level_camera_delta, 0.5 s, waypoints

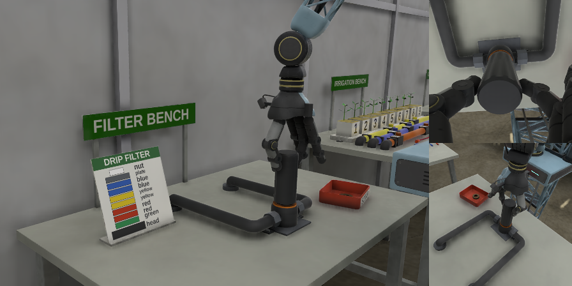R 188 276 1070, 0 100 0, 77 0 63, 50, tips 0 -38 175, 30 103 173, 0 35 177, -30 101 174. Camera 448, 0 21 98, 100 -1 0

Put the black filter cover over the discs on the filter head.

R500503500500599500485t500523494i500505497m500465488r500506496
